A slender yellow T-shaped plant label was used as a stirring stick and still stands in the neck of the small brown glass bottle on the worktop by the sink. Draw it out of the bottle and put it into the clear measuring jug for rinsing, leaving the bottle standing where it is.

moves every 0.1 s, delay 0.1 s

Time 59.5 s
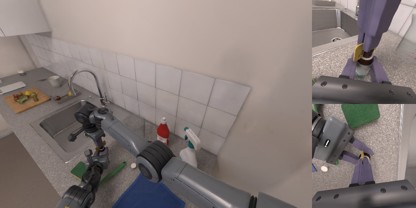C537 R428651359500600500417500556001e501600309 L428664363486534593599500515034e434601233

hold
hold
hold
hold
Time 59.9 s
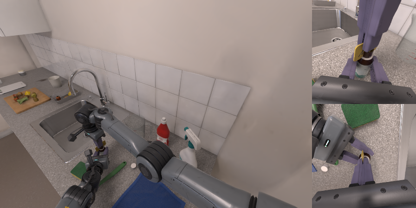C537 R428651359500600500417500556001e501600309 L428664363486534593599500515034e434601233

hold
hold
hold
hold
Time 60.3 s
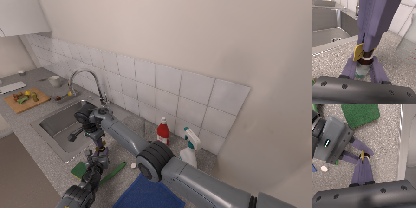C537 R428651359500600500417500556001e501600309 L428664363486534593599500515034e434600233

hold
hold
hold
hold
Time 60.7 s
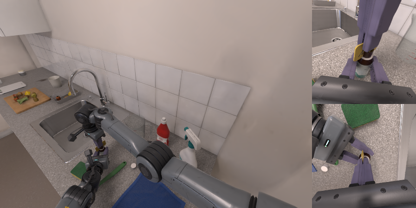C537 R428651359500600500417500556001e501600309 L428664363486534593599500515034e434601233

hold
hold
hold
hold
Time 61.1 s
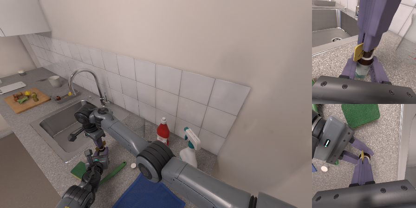C537 R428651359500600500417500556001e501600309 L428664363486534593599500515034e434601233

hold
hold
hold
hold
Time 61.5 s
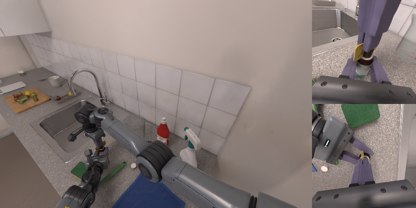C537 R428650359500600500417500556001e501600309 L428664363486534593599500515034e434601233

hold
hold
hold
hold
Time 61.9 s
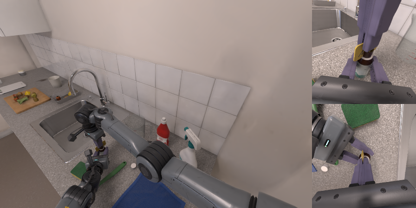C537 R428650359500600500417500556001e501600309 L428664363486534593599500515034e434601233

hold
hold
hold
hold
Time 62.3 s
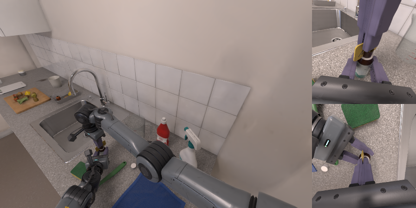C537 R428650359500600500417500556001e501600309 L428664363486534593599500515034e434601233

hold
hold
hold
hold
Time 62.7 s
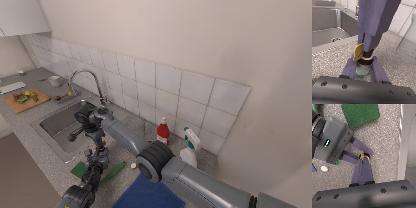C537 R428650359500600500417500556001e501600309 L428664363486534593599500515034e434601233

hold
R499485500
hold
hold
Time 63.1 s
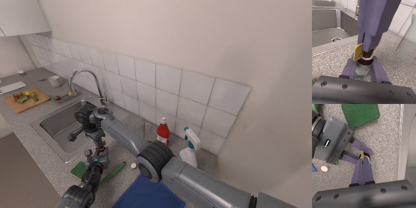C537 R428650359500600500417500556001e501600309 L428664363486534593599500515034e434601233

hold
hold
hold
hold
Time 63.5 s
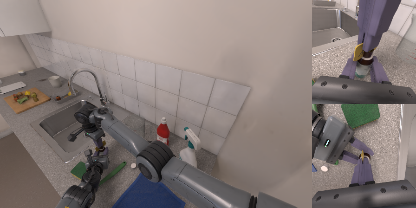C537 R428650359500600500417500556001e501600309 L428664363486534593599500515034e434601233

hold
hold
hold
hold
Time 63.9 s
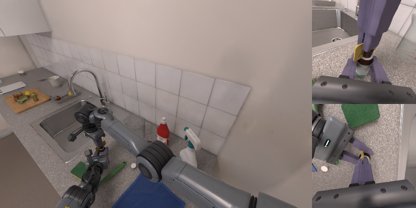C537 R428650359500600500417500556001e501600309 L428664363486534593599500515034e434601233

hold
hold
hold
hold
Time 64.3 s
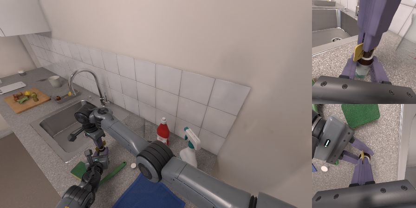C537 R428650359500600500417500556001e501600309 L428664363486534593599500515034e434601233

hold
hold
hold
hold
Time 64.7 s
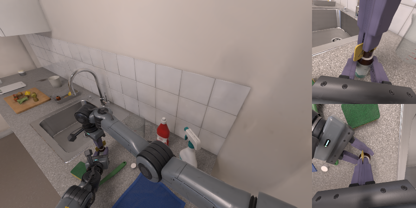C537 R428650359500600500417500556001e501600309 L428664363486534593599500515034e434601233

hold
hold
hold
hold
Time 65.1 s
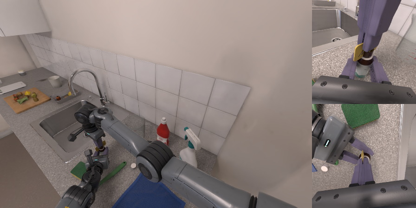C537 R428650359500600500417500556001e501600309 L428664363486534593599500515034e434601233

hold
hold
hold
hold
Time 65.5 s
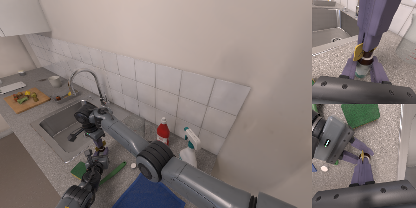C537 R428650359500600500417500556001e501600309 L428664363486534593599500515034e434601233

hold
hold
hold
hold
